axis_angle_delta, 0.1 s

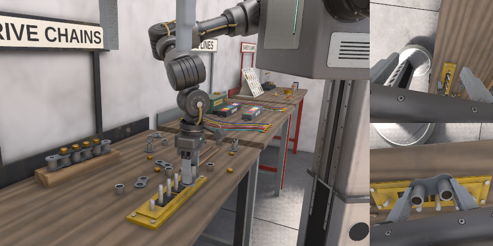R 363 21 99, -1 0 -100, 42 91 -1, 65. L 481 381 448, -1 0 -100, 77 -64 0, 110. Base. Camera 470 760 440, -11 -96 -25, -99 11 3

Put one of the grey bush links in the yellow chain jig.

right position: 4.3 2.8 0.7; rotation: 0.11 -0.13 -0.99 4.1; gripper: 5.5
left position: 0.0 -0.1 0.0
base: 0.0 0.0 0.0
